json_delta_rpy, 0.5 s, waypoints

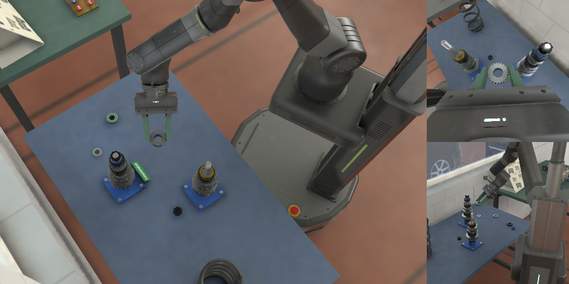R 388 418 227, -37 60 -71, 85 53 0, 46. Base. Camera 85 864 1397, 13 -39 -91, -89 -46 7

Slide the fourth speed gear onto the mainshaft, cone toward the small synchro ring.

{"arm": {"position": {"x": -127.8, "y": 2.6, "z": 43.7}, "rotation": {"roll": 0.0, "pitch": 0.1, "yaw": 2.8}, "grip": 0.29}}
